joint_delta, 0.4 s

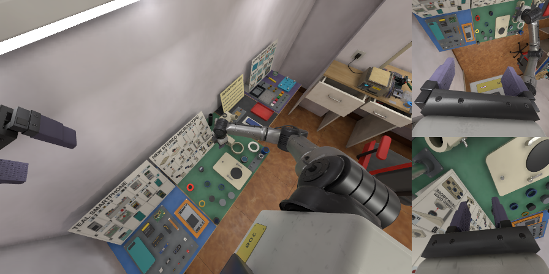R joints 8 46 -32 94 48 -80 -50, 389 -372 174, -6 4 -100, -96 27 7, 44. L joints 106 31 -76 97 121 -100 58, 460 83 753, -16 -22 -96, -26 -93 26, 94. Torso joints 604. Base. Camera 203 -47 971, 31 -34 -89, -74 -68 0

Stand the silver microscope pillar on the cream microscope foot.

R652542454395569489067500 L500500500500501500500500 B500500500
